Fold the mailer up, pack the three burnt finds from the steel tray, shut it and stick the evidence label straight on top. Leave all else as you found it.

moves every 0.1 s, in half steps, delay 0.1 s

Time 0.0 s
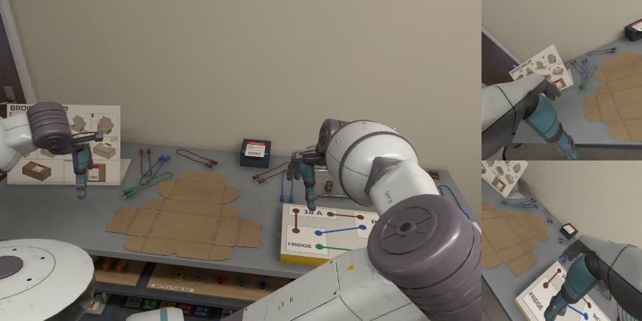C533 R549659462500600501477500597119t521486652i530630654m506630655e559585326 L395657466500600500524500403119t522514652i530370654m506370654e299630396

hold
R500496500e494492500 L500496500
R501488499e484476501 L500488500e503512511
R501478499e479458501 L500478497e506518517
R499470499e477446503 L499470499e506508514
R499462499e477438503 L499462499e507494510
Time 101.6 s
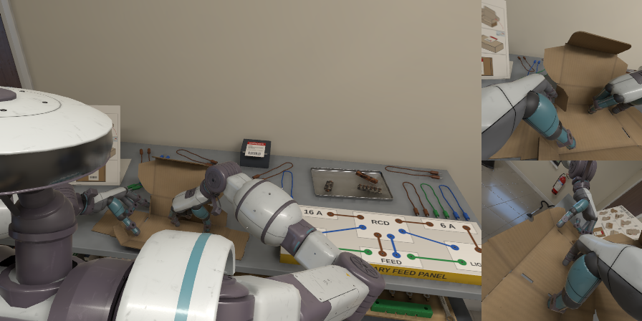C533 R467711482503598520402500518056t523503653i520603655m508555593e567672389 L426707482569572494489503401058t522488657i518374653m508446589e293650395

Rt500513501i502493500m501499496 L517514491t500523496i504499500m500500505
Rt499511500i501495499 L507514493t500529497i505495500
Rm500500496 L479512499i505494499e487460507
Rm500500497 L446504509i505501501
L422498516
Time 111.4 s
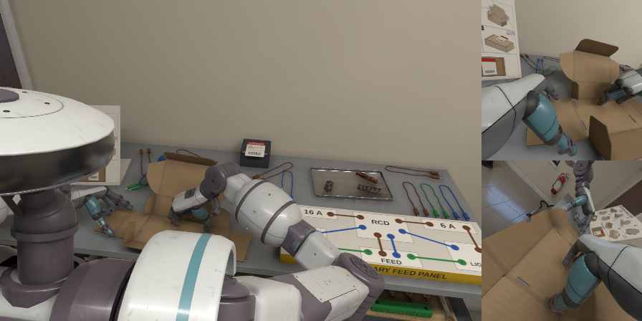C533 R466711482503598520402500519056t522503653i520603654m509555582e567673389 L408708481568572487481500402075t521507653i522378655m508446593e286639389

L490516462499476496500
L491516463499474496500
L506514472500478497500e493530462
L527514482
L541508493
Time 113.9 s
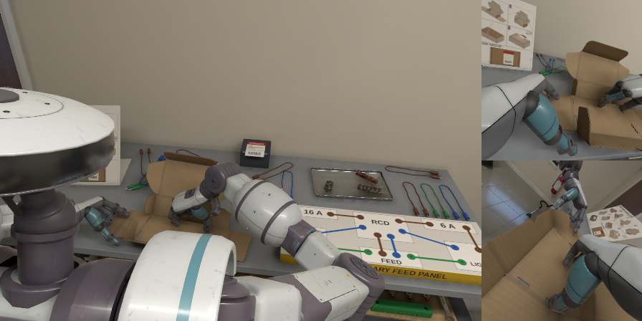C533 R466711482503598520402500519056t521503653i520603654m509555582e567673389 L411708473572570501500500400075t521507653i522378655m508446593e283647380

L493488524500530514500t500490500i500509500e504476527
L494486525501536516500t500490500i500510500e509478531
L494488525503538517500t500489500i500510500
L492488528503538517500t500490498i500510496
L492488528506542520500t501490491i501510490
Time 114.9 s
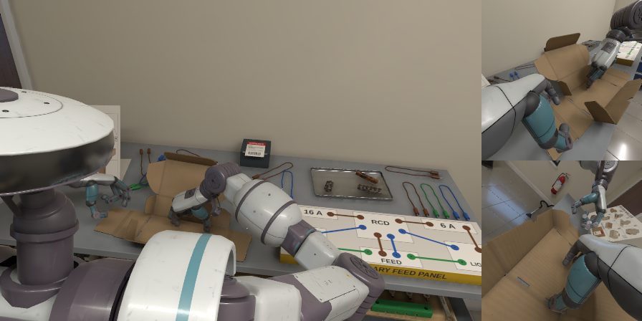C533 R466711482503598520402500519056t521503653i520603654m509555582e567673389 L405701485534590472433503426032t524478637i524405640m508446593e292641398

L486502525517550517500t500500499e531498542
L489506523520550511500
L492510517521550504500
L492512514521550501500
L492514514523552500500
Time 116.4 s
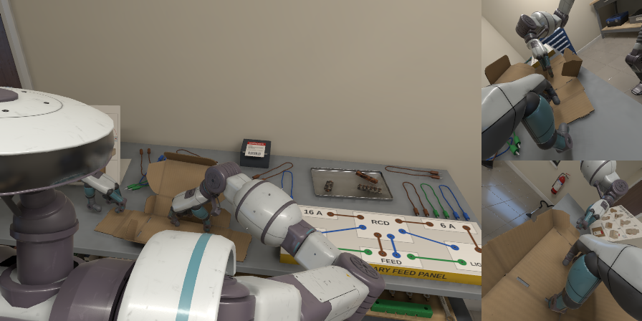C533 R466711482503598520402500519056t521503653i520603654m509555582e567673389 L396710495510600498403510521031t524477635i524407637m508446593e308649413

L501534513499500499500
L504538510
L501528507
hold
L500508503
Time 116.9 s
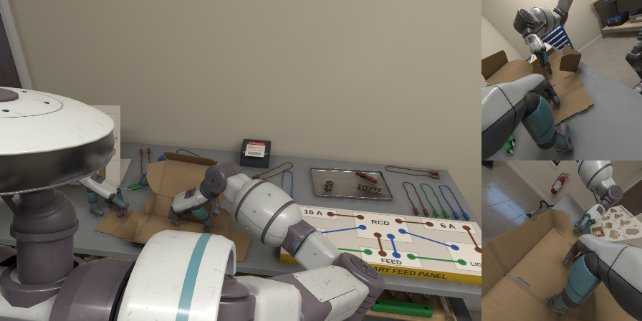C533 R466711482503598520402500519056t521503653i520603654m509555582e567673389 L397716496510599498403511521030t524477635i524407637m508446593e310652414

Lt500501501
Lt500501501
L500508503
L500508492t500501501
L501506482
L506506483
L510508490t501501501
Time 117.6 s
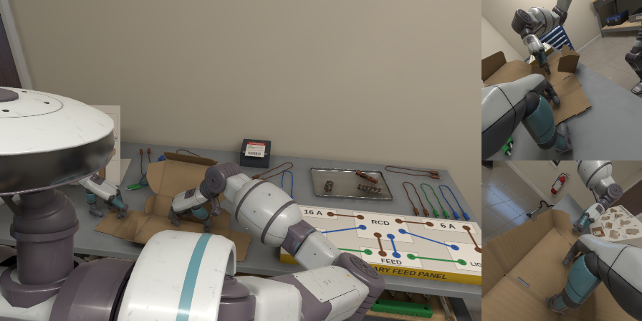C533 R466711482503598520402500519056t521503653i520603654m509555582e567673389 L397716493510599498403510521031t523477635i524407637m508446593e308652412

L513508496t501501501
L516508499
hold
Lt501501501
L503510503
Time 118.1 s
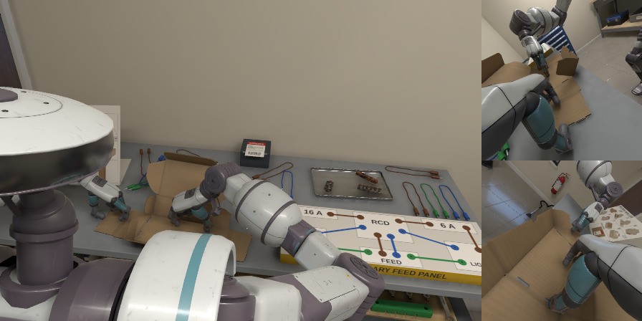C533 R466711482503598520402500519056t521503653i520603654m509555582e567673389 L399716491510599498403510521032t524478636i524407637m508446593e308652412

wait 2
L507508501
L510504501t501500500e500496503
L510500501t501499500
L510494501
L508488500t501497499
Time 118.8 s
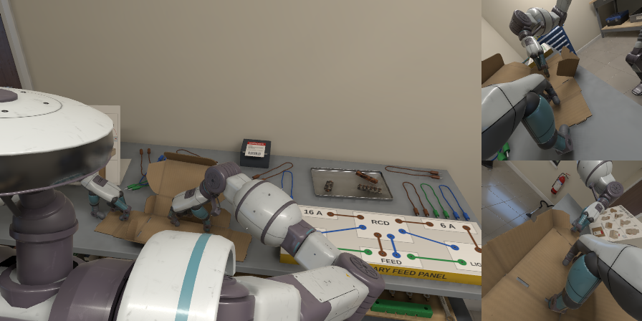C533 R466711482503598520402500519056t521502653i520603653m509555582e567673389 L400715491510599498403510521034t524481637i524407637m508446593e308651412

L508484500t501496498
L511480500
L514478500t500495497
L518478499t500494497
L523478497
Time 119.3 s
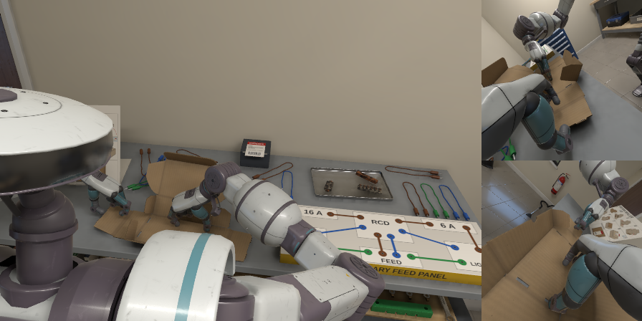C533 R466711482503598520402499519056t521502653i520603653m509555582e567673389 L401709491510599498403510521033t524480637i524407637m508446593e307649413

L528476497t500494497
Rm500500501 L531478497
L525490497
hold
hold
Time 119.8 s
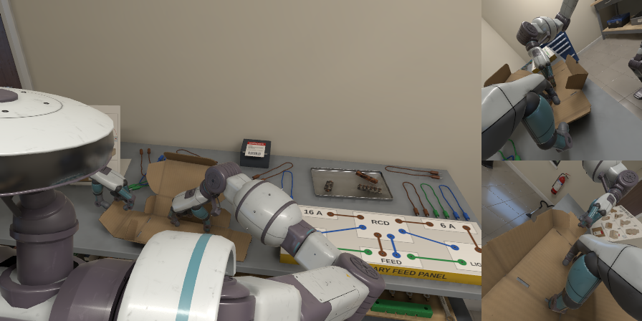C533 R466711481503598520402499519056t521503653i520603654m509555583e567673389 L405703490510600498403510521029t524476634i524407637m508446593e308648414

hold
L489502506497500492500t500499500e490498493
L472502509496500484500t500499501
L463520511496498482500
L465542513497498483500t500500501
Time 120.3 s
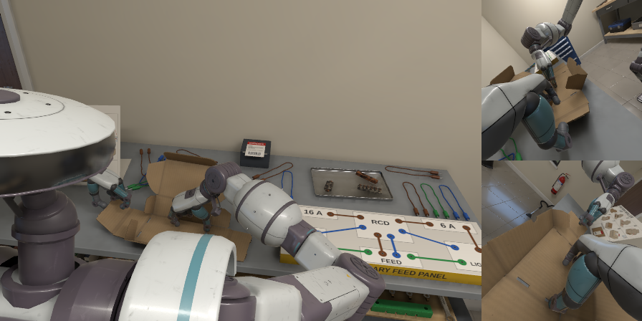C533 R466711481503598520402499519056t521503653i520603654m509555583e567673389 L401704490519598496404519520029t524475635i524407637m508446593e305649411

Rm500500499 L475550511496500484500t500501501
L489548508496500484500t500502500
L503536506496500487500t500502500
L513522501497500492500
L527508499500500494500
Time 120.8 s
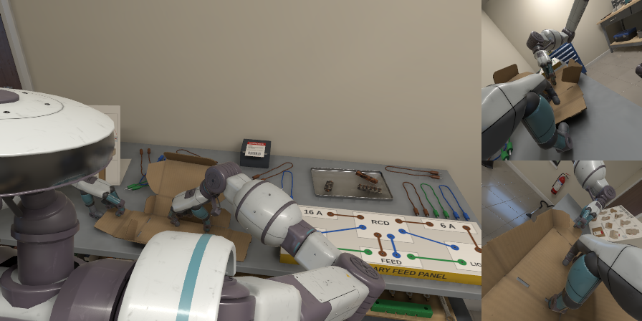C533 R466711482503598520402499519056t521503653i520603654m509555582e567673389 L399713491531595493407532520030t524477635i524407637m508446593e307656409

L535504496499500496500e507502504
L535496496
L531488497499500499500
L527482496
L525474497
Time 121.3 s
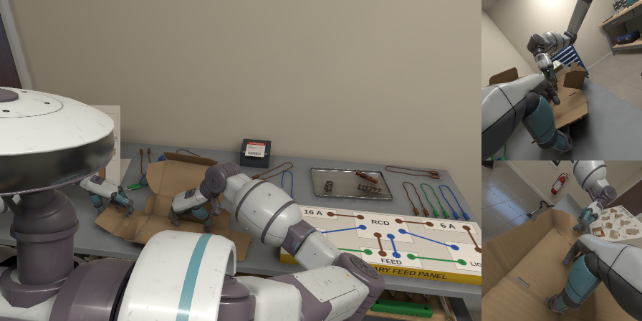C533 R466711482503598520402499519056t521503653i520603654m509555582e567673389 L407711489533594493408534519031t524478635i524407637m508446593e308657410

L527468499
L531464497
L534464497500500503500
L537468494500500506500
L541474493501500510500e506476520
